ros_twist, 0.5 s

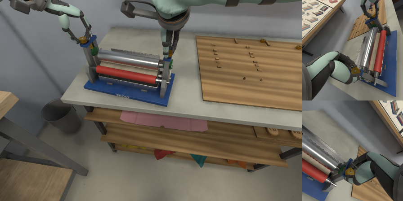R 592 -47 174, -1 3 -100, 92 -38 -2, 17, tips 12 23 104, 18 54 105, 3 53 105. L 664 223 176, 0 -3 -100, -61 79 -3, 17, tips 14 -25 104, 18 -55 105, 3 -54 106. Base. Head 0 34. Camera 235 1 399, 62 0 -78, 0 -100 0

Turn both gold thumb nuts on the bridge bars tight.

right_twist: {linear: {x: 0.003, y: -0.002, z: 0.003}, angular: {x: -0.01, y: -0.01, z: -1.20}}
right_gripper: {position: 0.003}
right_thumb: {thumb_x: 0.000, thumb_y: 0.000, thumb_z: 0.000}
right_index: {index_x: 0.000, index_y: 0.000, index_z: 0.000}
right_middle: {middle_x: 0.000, middle_y: 0.000, middle_z: 0.000}
left_twist: {linear: {x: 0.001, y: 0.001, z: 0.000}, angular: {x: 0.00, y: -0.01, z: -1.19}}
left_gripper: {position: 0.003}
left_thumb: {thumb_x: 0.000, thumb_y: 0.000, thumb_z: 0.000}
left_index: {index_x: 0.000, index_y: 0.000, index_z: 0.000}
left_middle: {middle_x: 0.000, middle_y: 0.000, middle_z: 0.000}
cmd_vel: {linear: {x: 0.000, y: 0.000}, angular: {z: 0.000}}
head: {pan: 0.00, tilt: 0.00}
